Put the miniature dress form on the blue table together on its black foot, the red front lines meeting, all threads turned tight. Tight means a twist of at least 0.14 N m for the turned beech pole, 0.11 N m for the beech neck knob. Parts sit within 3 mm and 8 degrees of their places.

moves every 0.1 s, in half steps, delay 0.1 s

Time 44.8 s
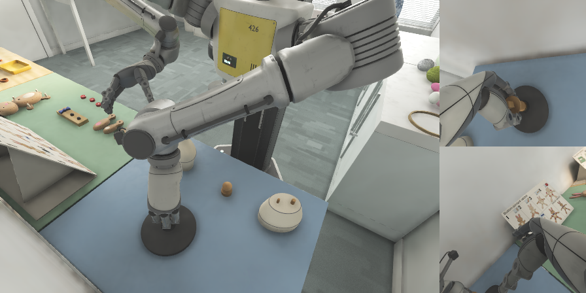C543 R445589386515543411401507486104t509490633i525612635m507613635r489613631e402519464 L475624330503595532511468594027t515472634i525429636m506428635r489433631e555527336

L500498502500614500500t500483496i499510497
L500498502502606500500t500483496
L500498500501566502500t500483496
Lt500483495
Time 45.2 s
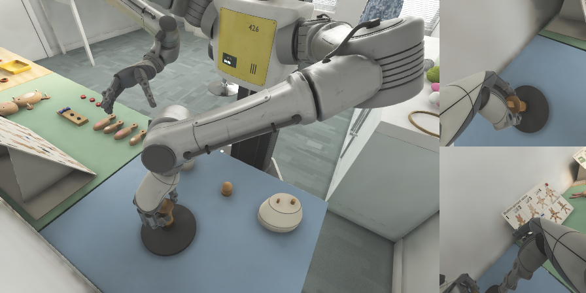C543 R445589386515543411401507486104t509490633i525612635m507613635r489613631e402519464 L476624329526595518576468556027t515472634i526429636m506429635r489433631e563534333

Lt500482495
L500498500502498500500t500483495
Lt500483495
Lt500483495
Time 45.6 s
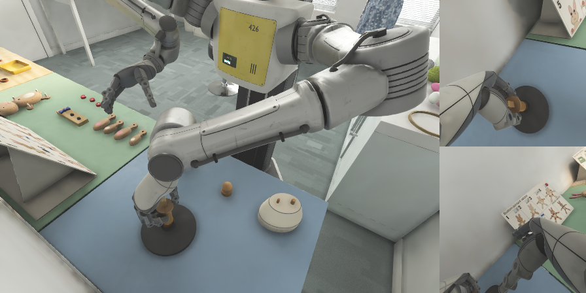C543 R445589386515543411401507486104t509490633i525612635m507613635r489613631e402519464 L476624329526595518577468555027t515472634i526429636m506429635r489433631e563534332

L501498502500500500500t501483495
Lt501483495
Lt501483495
Lt501483496
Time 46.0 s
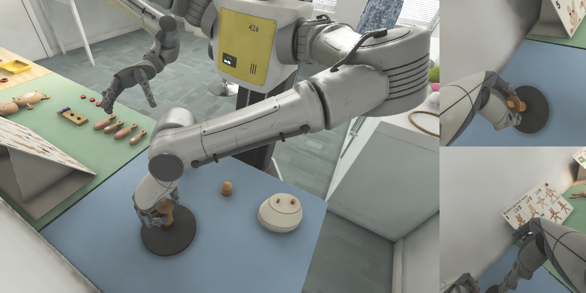C543 R445589386515543411401507486104t509490633i525612635m507613635r489613631e402519464 L476624329526595518578469555027t515472634i526429636m506428635r489433631e563534332

L501498502500500500500t501483496
Lt501483496
Lt501483496
Lt501483496
Lt500484496i498509497
L500498500500496500500t500492498i499504499m500502499
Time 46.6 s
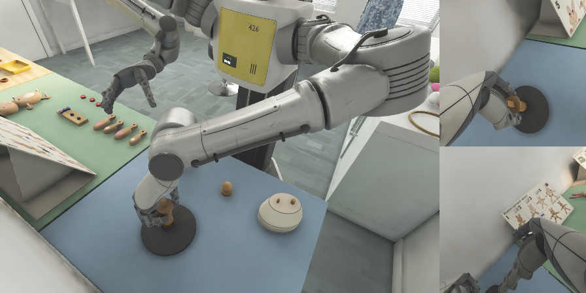C543 R445589386515543411401507486104t509490633i525612635m507613635r489613631e402519464 L476624329526595518578469555027t515471634i526429636m506428635r489433631e563534332

L500498500502490500500t500501500i500501500m500501500
L500498500502472499500i500499500m500499500r500499500
L500498500502450499500m500499500
L501496502498426501500t500500499i500499500m500498500r500498500
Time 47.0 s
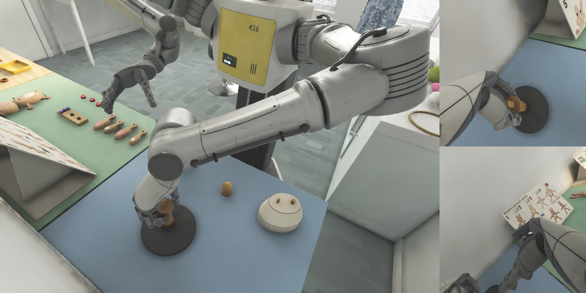C543 R445589386515543411401507486104t509490633i525612635m507613635r489613631e402519464 L476624329523595523568468565030t515474634i526428636m506428635r489433631e562532333

L503494503488402505500i500498500m500498500r500498500
L501492502482388506500t499504500i500494500m500495500r500494500
L501490504479386501500t499508500i499491500m500492500r500488500e419470530
L501492504476386496500t498510500i499491500m500492500r500488500
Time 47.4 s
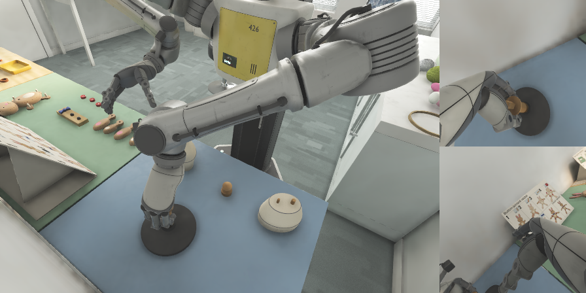C543 R445588386515543411401506486104t509490633i525612635m507613635r489613631e402519464 L476623329501597524507476597036t514476634i526424636m506424635r489429631e551525337

L499492504478384490500t499505500i499495500r500490500
L499492504480384487500t500501500
L501492504483386484500
L501494504489386485500
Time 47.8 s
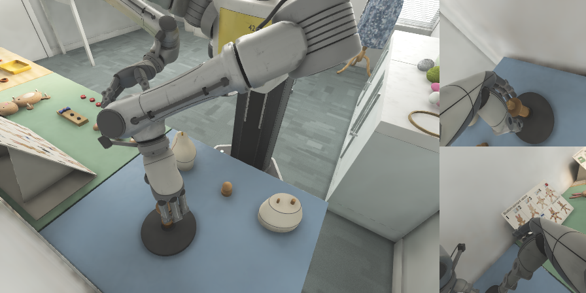C543 R445589386515543411401507486104t509490633i525612635m507613635r489613631e402519464 L475622329494600505429492570050t513483634i525417636m506417635r489417631e533528344

L500496502497386489500t500499500
L501500502499384494500
L502502500500384498500e482564500
L502500500502386500500
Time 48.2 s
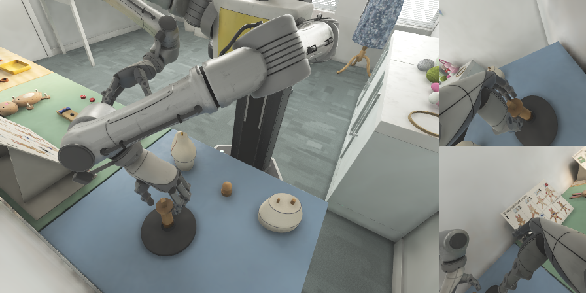C543 R445589386515543411401507486104t509490633i525612635m507613635r489613631e402519464 L475621329499600499400499492049t513482634i525417636m506417635r489416631e525541345

L504498501502386500500
L504500501502414500500
L504500499501460502500
hold
